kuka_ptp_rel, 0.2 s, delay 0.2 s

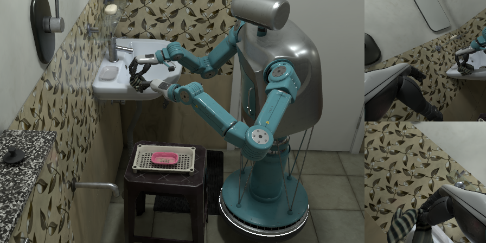R joints 40 23 -22 120 -1 -71 32, 635 -208 903, 56 -1 -83, 83 -2 56, 0, tips 14 36 125, 22 49 125, 2 47 125. L joints 72 55 -47 115 74 -42 19, 575 125 988, 25 -51 -82, -70 49 -52, 91, tips 15 6 124, 21 -100 126, 4 -100 126. Torso joints 185. Base. Camera 706 1509 1849, -14 -81 -58, -99 17 1

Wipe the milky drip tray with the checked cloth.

R: PTP_REL {A1 -2.97, A2 -2.25, A3 -3.44, A4 -1.96, A5 -2.74, A6 4.38, A7 0.48}
R: GRIP(0.3)
R: SET_thumb({thumb_x -1.1, thumb_y -8.0, thumb_z 5.0})
R: SET_index({index_x 1.1, index_y 5.4, index_z 3.2})
R: SET_middle({middle_x -0.8, middle_y 2.4, middle_z 1.3})
L: GRIP(90.5)
